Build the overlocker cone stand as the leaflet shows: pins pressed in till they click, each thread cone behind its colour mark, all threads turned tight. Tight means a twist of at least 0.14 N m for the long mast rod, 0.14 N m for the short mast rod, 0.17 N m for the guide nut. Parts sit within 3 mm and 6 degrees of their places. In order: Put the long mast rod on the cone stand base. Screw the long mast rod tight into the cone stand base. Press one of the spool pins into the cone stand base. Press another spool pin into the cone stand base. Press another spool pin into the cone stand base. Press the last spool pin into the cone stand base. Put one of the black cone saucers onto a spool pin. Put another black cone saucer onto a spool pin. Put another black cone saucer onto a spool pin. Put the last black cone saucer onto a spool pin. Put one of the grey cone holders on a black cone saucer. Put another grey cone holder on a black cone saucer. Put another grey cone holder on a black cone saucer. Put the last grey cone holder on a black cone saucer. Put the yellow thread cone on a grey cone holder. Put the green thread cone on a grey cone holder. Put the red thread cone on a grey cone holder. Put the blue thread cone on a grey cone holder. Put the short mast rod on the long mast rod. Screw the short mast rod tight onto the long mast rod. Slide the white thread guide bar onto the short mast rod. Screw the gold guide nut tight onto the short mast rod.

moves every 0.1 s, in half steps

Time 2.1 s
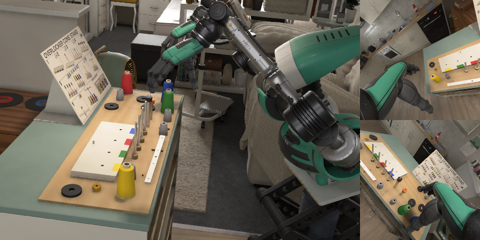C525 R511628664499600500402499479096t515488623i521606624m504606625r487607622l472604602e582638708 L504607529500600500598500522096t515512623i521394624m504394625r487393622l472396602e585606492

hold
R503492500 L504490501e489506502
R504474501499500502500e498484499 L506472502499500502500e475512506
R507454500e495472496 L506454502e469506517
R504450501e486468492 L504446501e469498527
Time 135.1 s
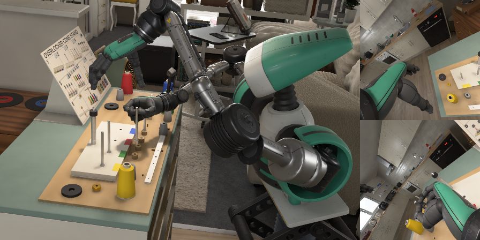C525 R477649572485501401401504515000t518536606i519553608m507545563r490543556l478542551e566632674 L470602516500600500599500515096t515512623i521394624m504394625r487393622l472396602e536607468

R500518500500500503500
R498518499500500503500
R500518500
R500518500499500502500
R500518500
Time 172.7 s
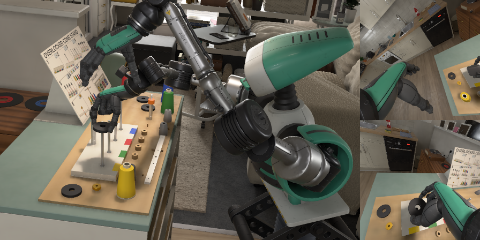C525 R454649551474591469421498561036t516509625i515576625m507545562r490543556l478541551e511634627 L468594499500600500599500515096t515512623i521394624m504394625r487393622l472396602e541602464

R499538502494500505500
R499544502496500502500
R500564500
R500582500e503532515
R500590500e505532514
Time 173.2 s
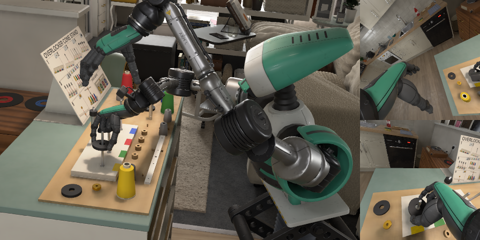C525 R453665551473590467421499561036t516509625i515576625m507545562r490543556l478541551e512642630 L468594499500600500599500515096t515512623i521394624m504394625r487393622l472396602e541603464

R500586500e504534511
R502566501e505528506
R503548500e504520505
R501522498
hold
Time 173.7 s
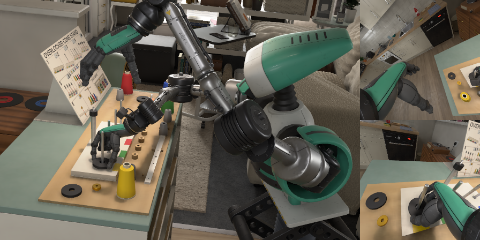C525 R453679551473590467421499561036t516509625i515576625m507545562r490543556l478541551e513648632 L468594499500600500599500515096t515512623i521394624m504394625r487393622l472396602e541603464

hold
hold
hold
hold
R502498501
Rt502512499
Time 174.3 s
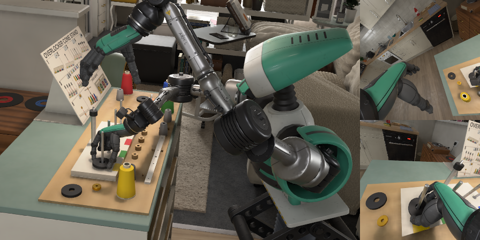C525 R453679551473590467421499561036t516509625i515576625m507545562r490543556l478541551e513648632 L468594499500600500599500515096t515512623i521394624m504394625r487393622l472396602e541603464

hold
R500498500
hold
hold
R500502500
hold
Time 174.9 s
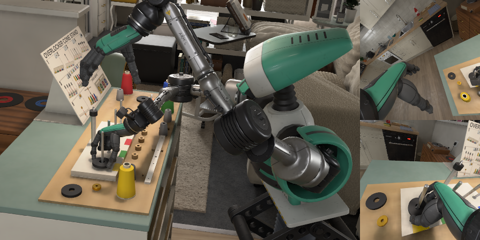C525 R453679551473590467421499561036t518509625i515576625m507545562r490543556l478541551e513648632 L468594499500600500599500515096t515512623i521394624m504394625r487393622l472396602e541603464

R503504500
R503504500t499512499
hold
hold
hold
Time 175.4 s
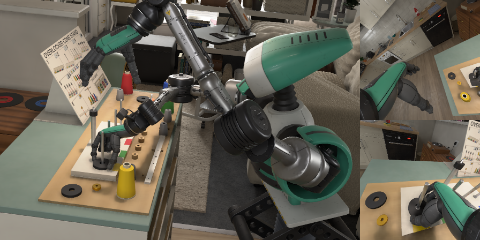C525 R454680551473590467421499561036t517509624i515576625m507545562r490543556l478541551e513649632 L468594499500600500599500515096t515512623i521394624m504394625r487393622l472396602e541603464

Rt500506500i500494500
Rt501500500i500499500
Rt500499500i500501500
Rt500498500i500501500
Rt500498500i500502500
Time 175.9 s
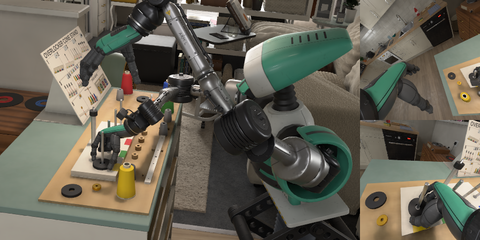C525 R454679551473590467421499561039t517507624i515578625m507545562r490543556l478541551e513649632 L468594499500600500599500515096t515512623i521394624m504394625r487393622l472396602e541603464

Rt500498500i500503500
Rt499495500i500510500m500499504r500498504l500500502
Rt499498500m500499506r500499503l500499503
Rt498500500m500501507r500498507l501498506
Rt499502500m500500506r500500504
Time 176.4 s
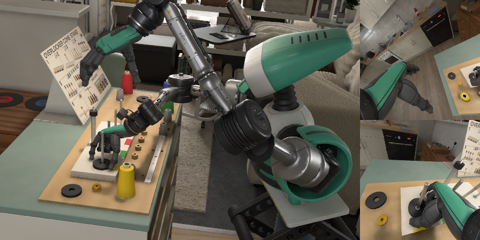C525 R454679551473590467421499561047t515504624i515588625m507544569r490541561l479540555e513649632 L468594499500600500599500515096t515512623i521394624m504394625r487393622l472396602e541603464

Rt499502500m500500505r500500504l500500503
Rm500499504r500500502l500500502
Rr500500502l500500502
Rt500501500
Rr500499501
R500482500r500499501l500500501
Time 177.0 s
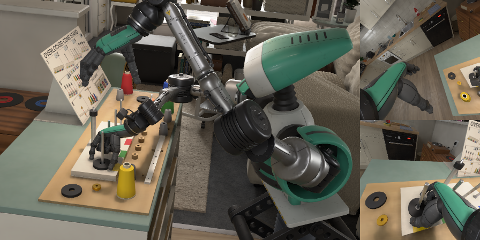C525 R454679551473590467421499561045t515505624i515588625m507543574r490541565l478539559e513649632 L468594499500600500599500515096t515512623i521394624m504394625r487393622l472396602e541603464

R500450500
R501422498r500499501
R501410498
R500408500e496456489
R500408500
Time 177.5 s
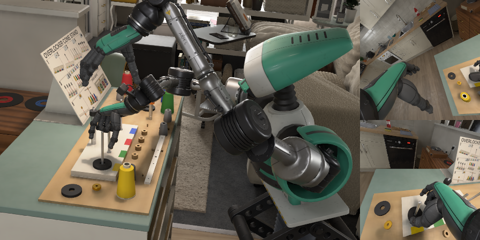C525 R453659551473590467421499561045t515506624i515588625m507543574r490540566l478539560e512641630 L468594499500600500599500515096t515512623i521394624m504394625r487393622l472396602e541603464

R492424487500496500500t500499500
R479456464502486501500
R464494438503476500500
R453522419503472500500
R451544412503468500500e485512443
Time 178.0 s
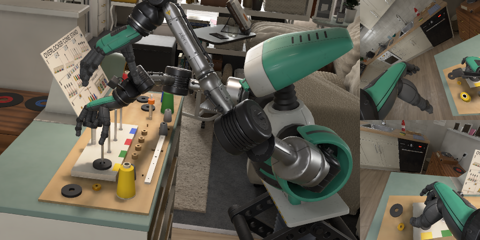C525 R446654537479591464412498547045t515505624i515588625m507543574r490540566l478539560e509637620 L468594499500600500599500515096t515512623i521394624m504394625r487393622l472396602e541603464

R453556416503468500500e488516446
R460570427502466501500e491526456
R468584440502466501500
R477590460502470501500
R486580479500476500500
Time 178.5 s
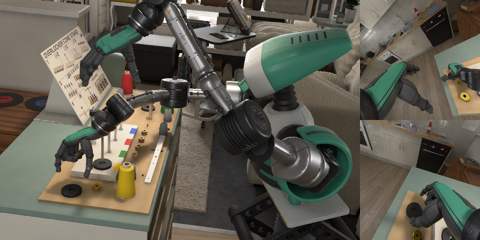C525 R437673522491593463402498520045t515505624i515588625m507543574r490540566l478539560e507644609 L468594499500600500599500515096t515512623i521394624m504394625r487393622l472396602e541603464

R493558492500482500500
R498528499
R502506501499498502500
hold
hold
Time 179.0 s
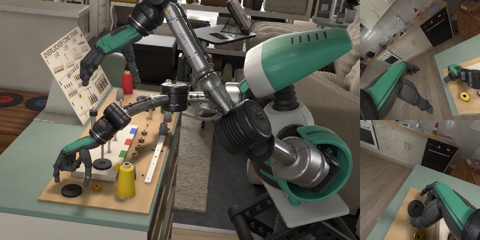C525 R437679521493592463401498514045t515505624i515588625m507543574r490540566l478539560e507648610 L468594499500600500599500515096t515512623i521394624m504394625r487393622l472396602e541603464

R501514498
R501526498
R501532498
R502526501e502504501
R502514501e500500503
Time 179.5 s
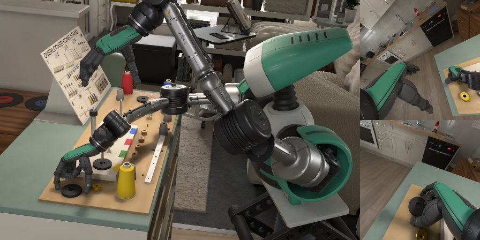C525 R437685521493592463401498514046t515505624i515588625m507543574r490540566l478539560e508650610 L468594499500600500599500515096t515512623i521394624m504394625r487393622l472396602e541603464

hold
R500502500 L500500500
hold
Rt499502500i500497500
Rt499505500i500495500
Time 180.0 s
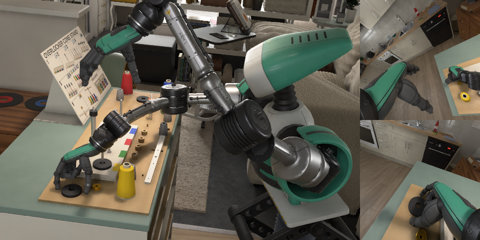C525 R437685521493592462401498514045t515505624i515586625m507543574r490540566l478539560e508650610 L468594499500600500599500515096t515512623i521394624m504394625r487393622l472396602e541603464

Ri500495500
Rt500505500i500495500
Ri500495500
Rt500505500i500495500
Ri500495500
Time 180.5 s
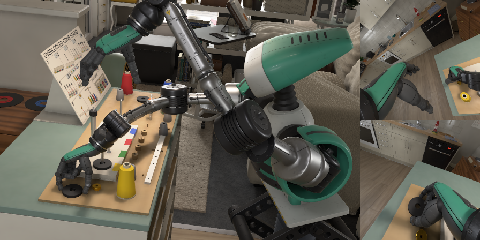C525 R437685521493592462401498514038t516508624i515578625m507543574r490540566l478539560e508650610 L468594499500600500599500515096t515512623i521394624m504394625r487393622l472396602e541603464

Rt499505500i500495500
Rt499505500i500495500
Ri500498500
Ri501497500
Rt500509500i501493499m500500498r500501498l501500498
R500496500t500513499i501489498m500500497r500500497
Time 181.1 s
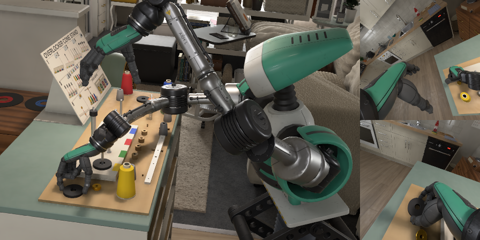C525 R437685521493592462401498514035t516509624i515575625m507543574r490540566l478539559e508650610 L468594499500600500599500515096t515512623i521394624m504394625r487393622l472396602e541603464

R502470501500504500500m500500497r500500497l501500497
R503440500500508500500t500514499i501488498m500500497r500500497
R504418498500510500500t501513499m500500497r500500497l501500498
R504412501502512501500m500500497r500500497l500500498
R504410508502516501500m500500497r500500497l500500498e498452489
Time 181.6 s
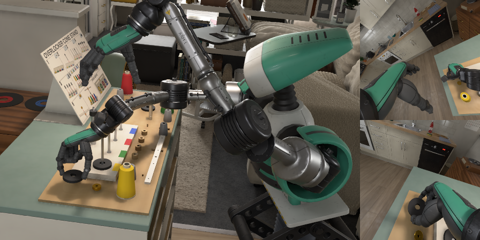C525 R438670521490592463402498521033t515510624i515574625m507544568r490540561l479540555e507644608 L468594499500600500599500515096t515512623i521394624m504394625r487393622l472396602e541603464

R508414519500516500500e500452497
R513422532500516500500m500500497r500501497l500501498e503460512
R519428547500518500500
R526438568500520500500
R533448583501520498500m500501498r499501499l500501498
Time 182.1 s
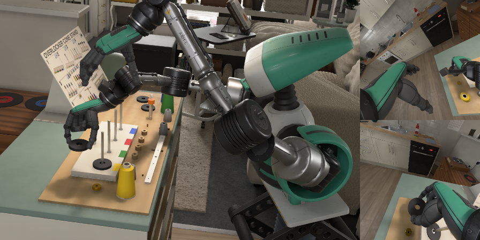C525 R442651531484592465407498537033t515511624i515574625m507544565r490541557l479541553e508635613 L468594499500600500599500515096t515512623i521394624m504394625r487393622l472396602e541603464

R536462595501520498500
R538474599501520498500e520492576
R538482602501518498500r500501499e525496579
R538486599501518498500e529500577
R537494593501518498500e531504569
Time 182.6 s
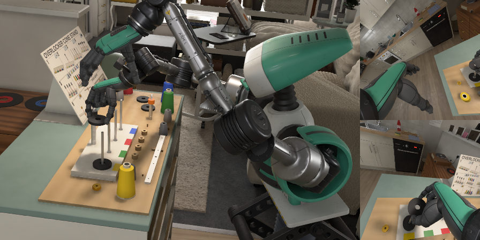C525 R451644557478592468415498552034t515511624i515574625m507545563r490542556l478541551e513633632 L468594499500600500599500515096t515512623i521394624m504394625r487393622l472396602e541603464

R534502584501518498500e530506560
R526516565501514498500e526510548
R517526543501510498500
R507518520
R502510507
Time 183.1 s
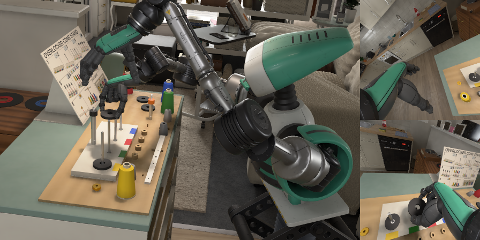C525 R457647571475592471421498561034t515511624i515574625m507545563r490542556l478541551e519636643 L468594499500600500599500515096t515512623i521394624m504394625r487393622l472396602e541602464

hold
hold
R499512502
R499526502
R499540502
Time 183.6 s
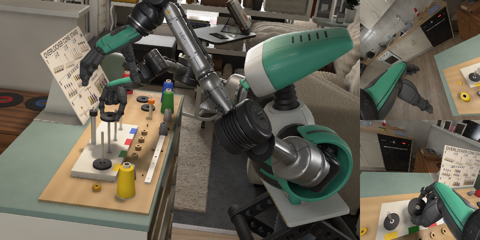C525 R456650572475592471421498561034t515511624i515574625m507545563r490542556l478541551e520637644 L468594499500600500599500515096t515512623i521394624m504394625r487393622l472396602e541602464

R500550500
R500566500t502513499r500501499
R502580501e509528514
R502584501e509526514
R500578503e509526512
